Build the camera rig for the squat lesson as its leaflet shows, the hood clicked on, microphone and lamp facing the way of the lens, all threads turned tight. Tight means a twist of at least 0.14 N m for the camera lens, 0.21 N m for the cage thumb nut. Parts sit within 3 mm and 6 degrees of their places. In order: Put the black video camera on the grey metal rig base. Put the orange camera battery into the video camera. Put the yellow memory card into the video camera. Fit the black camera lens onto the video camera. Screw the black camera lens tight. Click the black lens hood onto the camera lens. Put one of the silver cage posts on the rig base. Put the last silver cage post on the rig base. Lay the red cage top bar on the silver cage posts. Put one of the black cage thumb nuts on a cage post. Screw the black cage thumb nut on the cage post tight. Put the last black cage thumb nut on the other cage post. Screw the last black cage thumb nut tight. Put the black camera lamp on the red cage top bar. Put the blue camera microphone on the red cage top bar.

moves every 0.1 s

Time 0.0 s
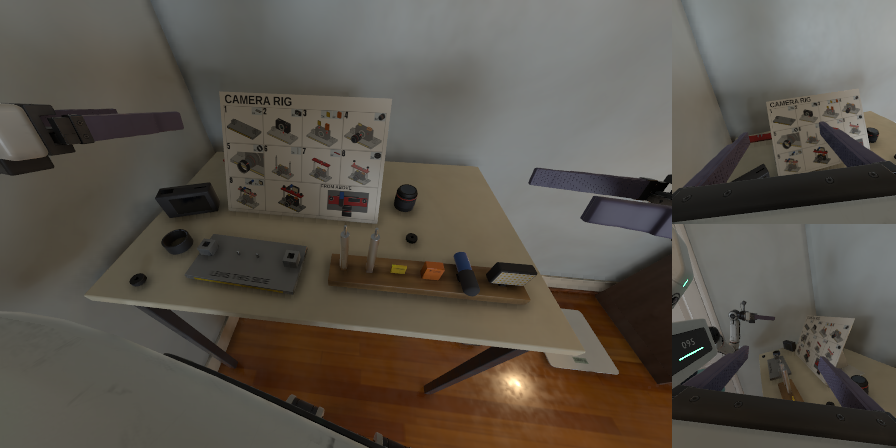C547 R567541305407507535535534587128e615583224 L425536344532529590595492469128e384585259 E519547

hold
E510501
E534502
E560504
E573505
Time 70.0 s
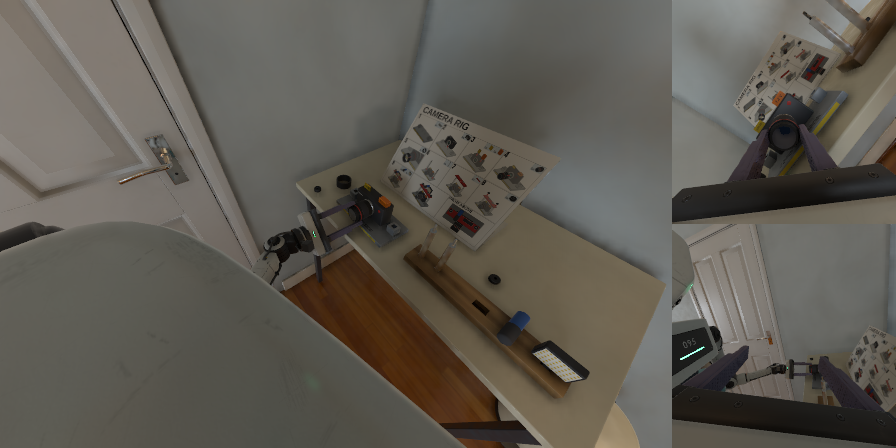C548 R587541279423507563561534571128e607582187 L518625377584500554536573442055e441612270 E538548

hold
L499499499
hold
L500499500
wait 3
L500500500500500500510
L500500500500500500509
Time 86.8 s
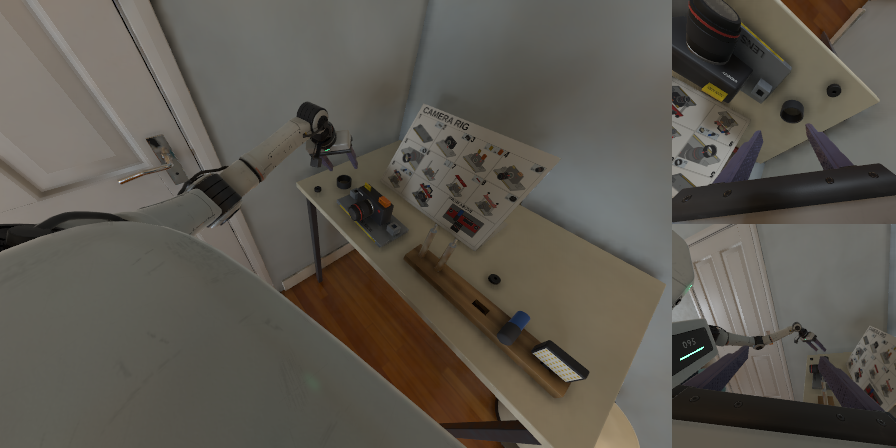C548 R587540279423507563562534571128e607582187 L508614424528583548404519522079e444571333 E538548

L504523521508505519500e525483509
L502526512505503511500e515492504
L502522503e505498501
L501514500e499500499
hold
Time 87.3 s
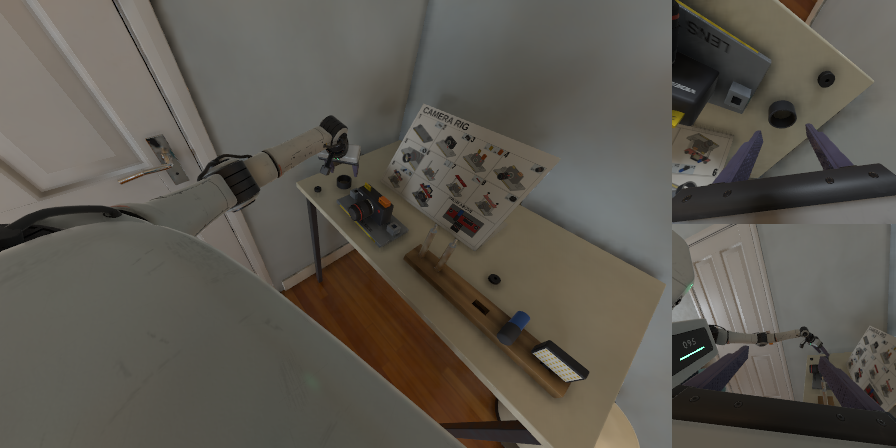C548 R587540279423507563562534571128e607582187 L509624430515583553404499528079e451566336 E538548

hold
hold
hold
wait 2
L500507500
L500515500
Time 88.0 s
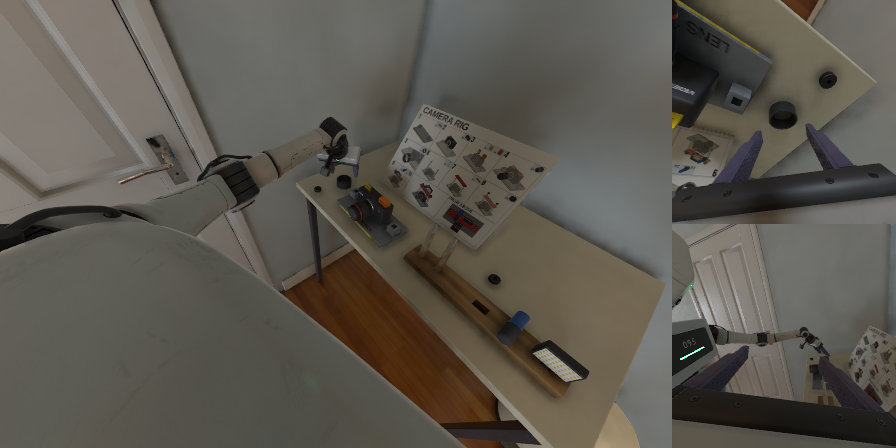C548 R587541279423507563562534571128e607582187 L509625430515583553404500528079e451566336 E538548

L500520499501500500500
L499521500
L499518500
L500514500
L500508500
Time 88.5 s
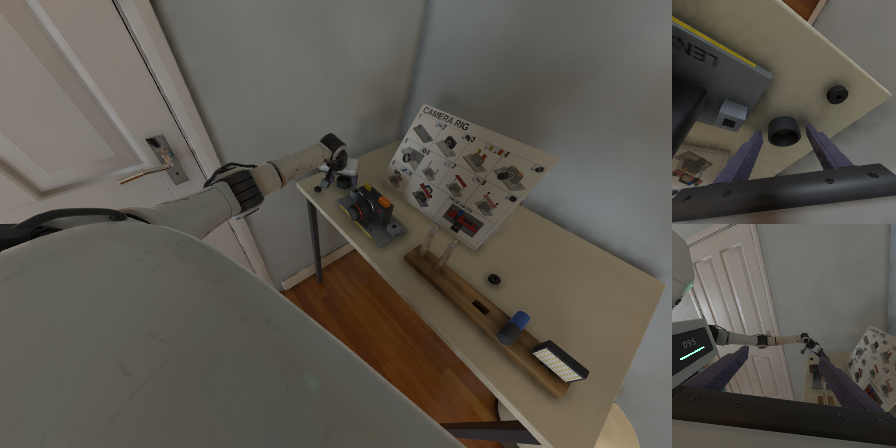C548 R587540279423507563562534571128e607582187 L509635430515583554404500528079e453569334 E538548

hold
hold
L500499500500500500460
L500500500500500500460
L500500500500500500460
hold
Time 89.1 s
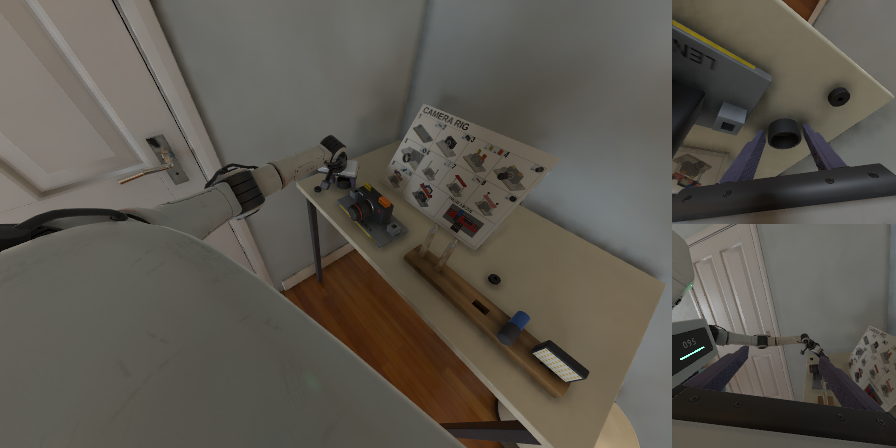C548 R587540279423507563562534571128e607582187 L509636430515583554404500528058e454570334 E538548

L500500500500500500460
L500500500500500500490
L500498500500500500490
L500492500500500500490
L501484500
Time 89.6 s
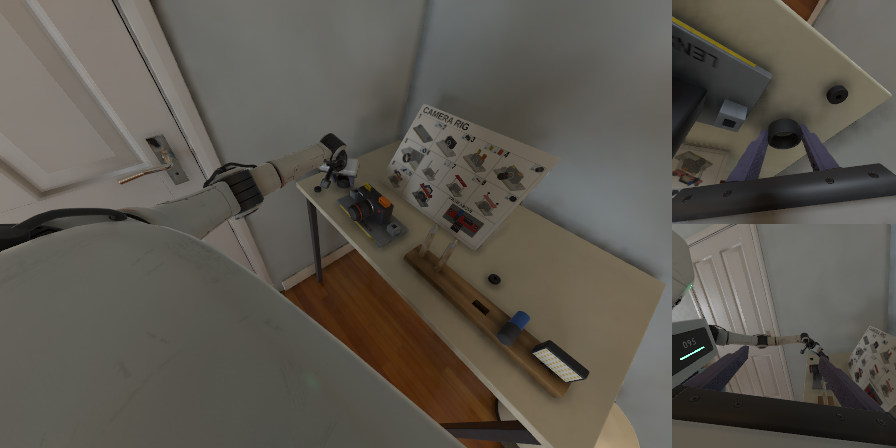C548 R587541279423507563562534571128e607582187 L509634430515583554404500528058e453569334 E538548

L500478500
L500476500
L500479500
L500483500
L500491501
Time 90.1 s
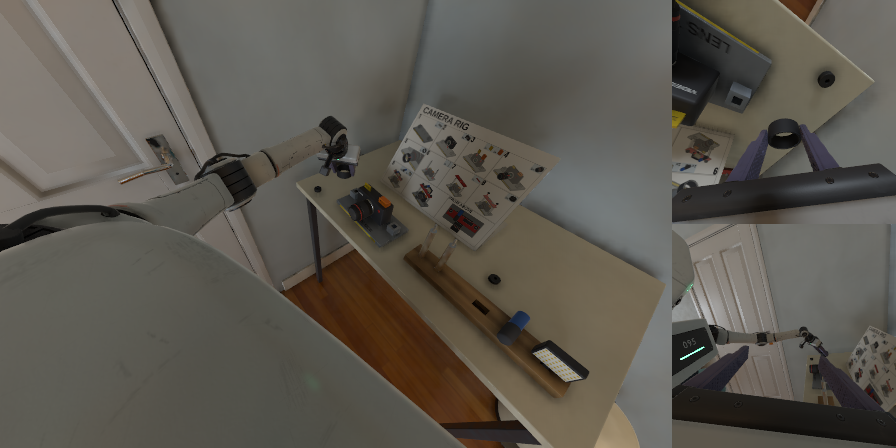C548 R587540279423507563562534571128e607582187 L509623430515583554404500528058e450566336 E538548

L500497500
hold
hold
L493497494497496500500
L486493486494491500500
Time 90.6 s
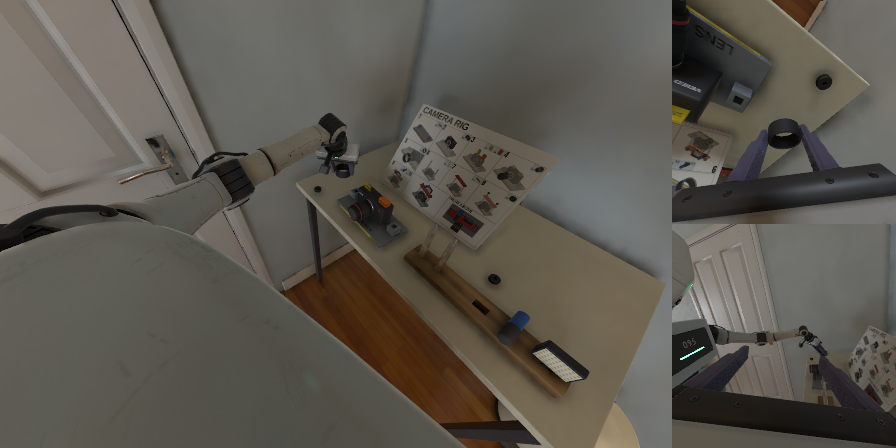C548 R587541279423507563562534571128e607582187 L507622428513584552403500523058e449565336 E538548

L481489478490485499500e491499500
L478489473487481498500
L481492471486479495500
L485494471486477491500
L490497472486477489500
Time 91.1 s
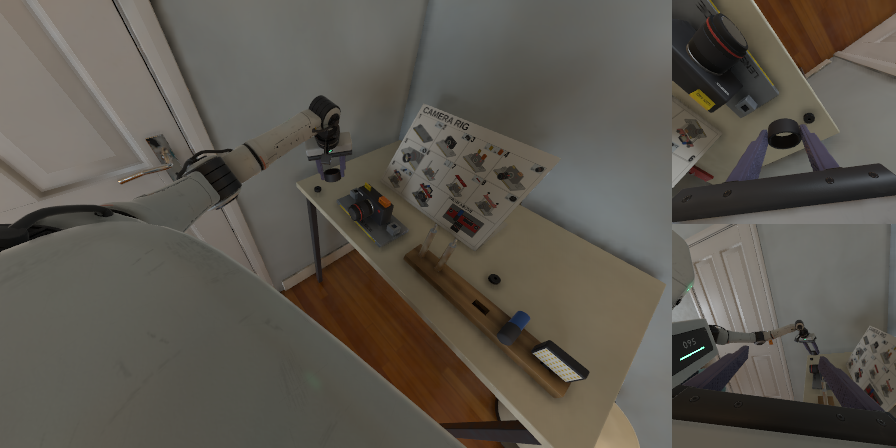C548 R587540279423507563561534571128e607582187 L497617413506594535402512485058e443565336 E538548

L495499475487478487500
L499501477487478486500
L501502479488478485500
L502502480489479484500
L503502480490479484500e484514489
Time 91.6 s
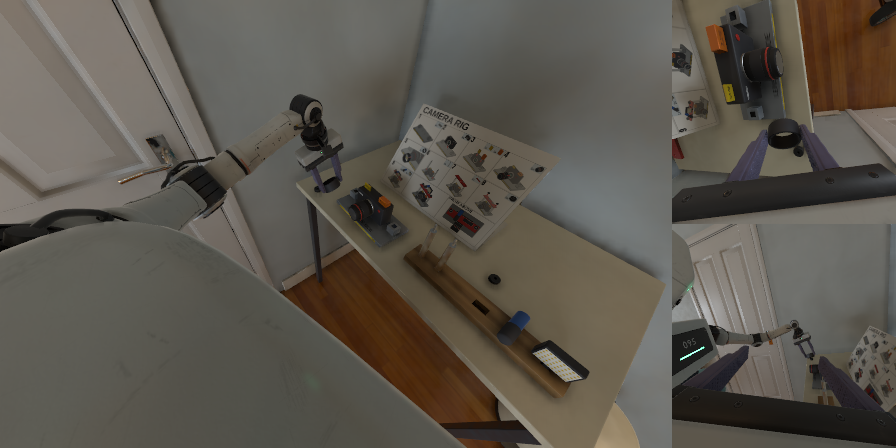C548 R587540279423507563561534571128e607582187 L497617401522596519423529443058e435568333 E538548

L503502481490479484500
L504502481489479484500
L504501482489479484500
L503501482489479484500
L503501482489479484500
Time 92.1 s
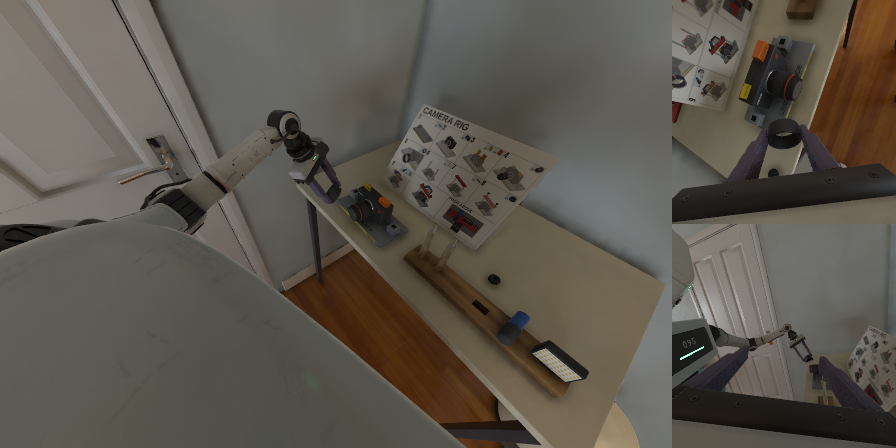C548 R587541279423507563561534571128e607582187 L499618391544589514463532413058e425576325 E538548

L503501482490479484500e481517479
L503501483490479485500
L503501483489479484500
L503501483489479484500
L503502483490479484500
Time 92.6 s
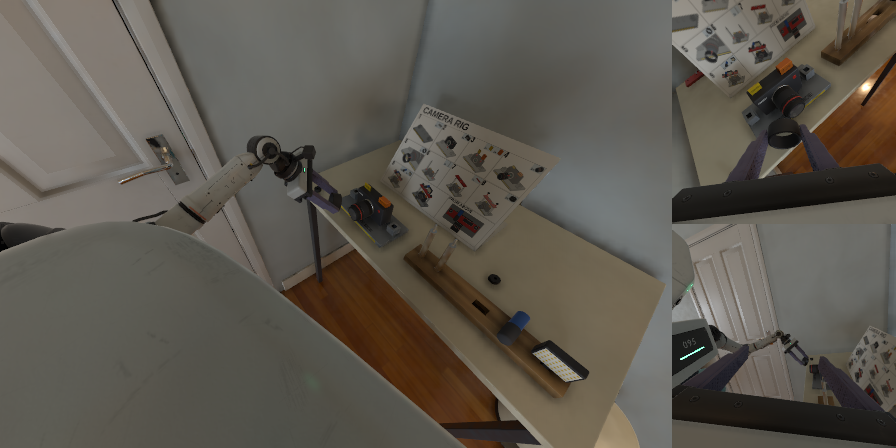C548 R587541279423507563561534571128e607582187 L501619381562576520510518402058e414585312 E538548

L505503484491478484500e492524465
L508505484492478484500e498527461
L512509485495480486500e504527458
L514512486498482487500
L514512490501485490500
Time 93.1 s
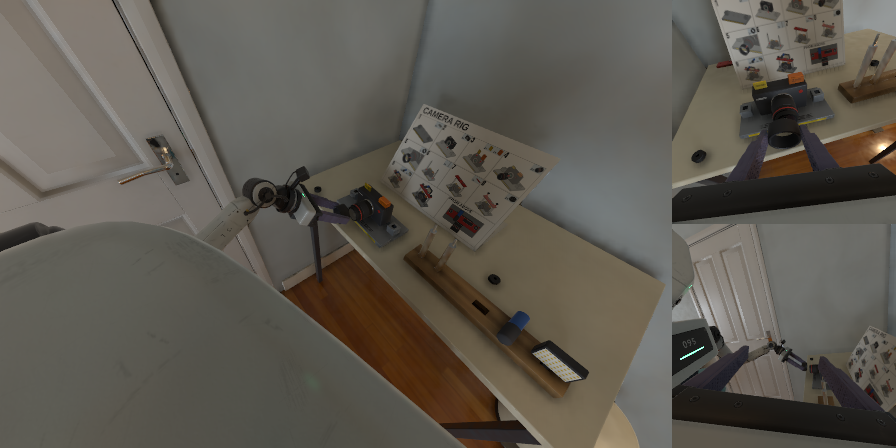C548 R587541279423507563562534571128e607582187 L506623373570560539548500412058e414598291 E538548

L512510493502490494500
L508505496501495497500
hold
hold
hold
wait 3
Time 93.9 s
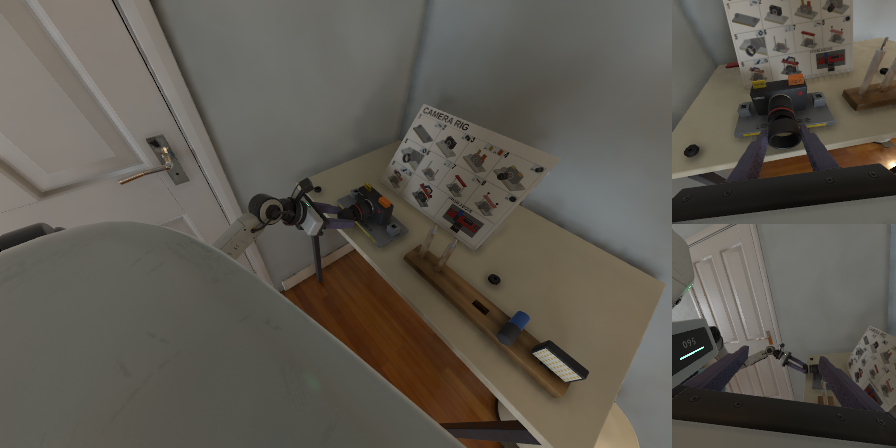C548 R587541279423507563562534571128e607582187 L509625372570556544554500416058e418603283 E538548

L501500501
L503500502
L504501503
L504501503500501501500
L505500503
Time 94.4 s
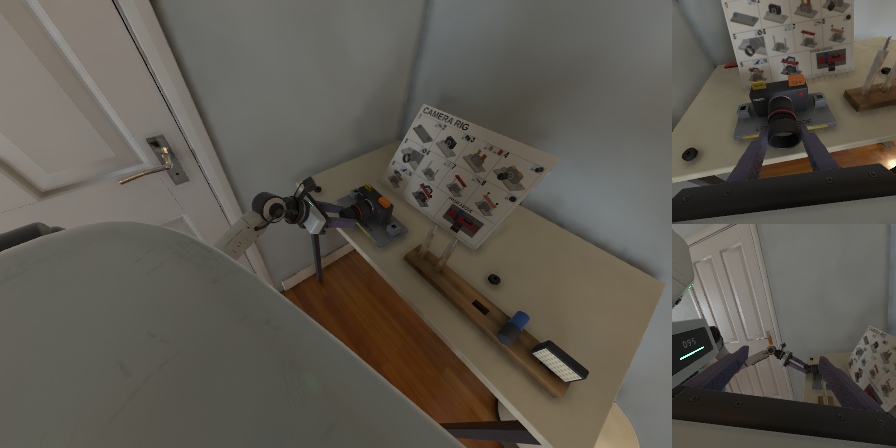C548 R587541279423507563562534571128e607582187 L511625373570557544553500415058e419603285 E538548

L505499504
L504500503
L504500503
L505500503
L505500502
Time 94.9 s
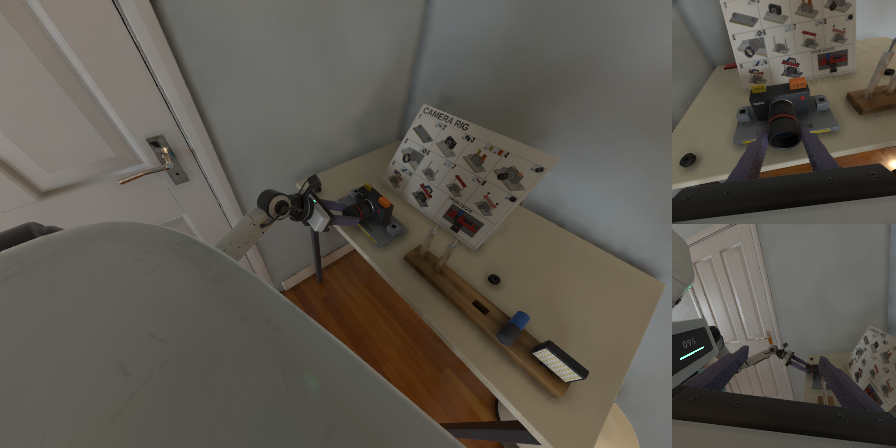C548 R587541279423507563562534571128e607582187 L513625375569557544553500415058e421603287 E538548

L503500501
hold
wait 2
L504500502
L506501504
L508502505
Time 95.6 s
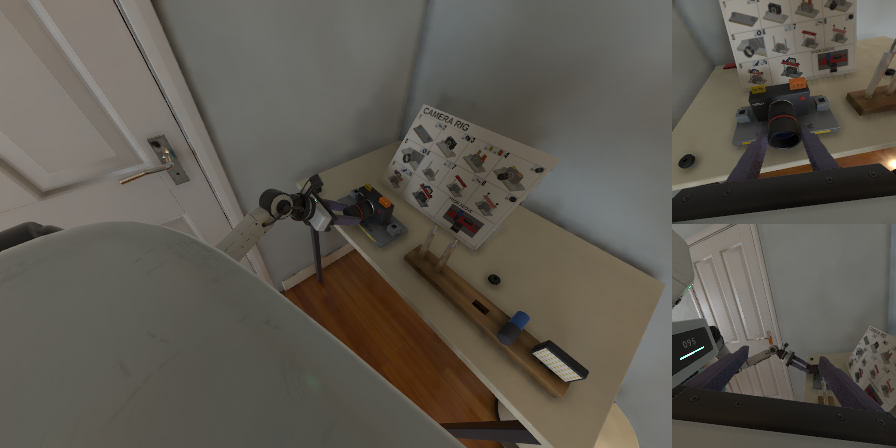C548 R588541279423507563562534571128e607582187 L514625376569557544553500415058e423603288 E538548

L510503506
L510503506
hold
hold
L506502503
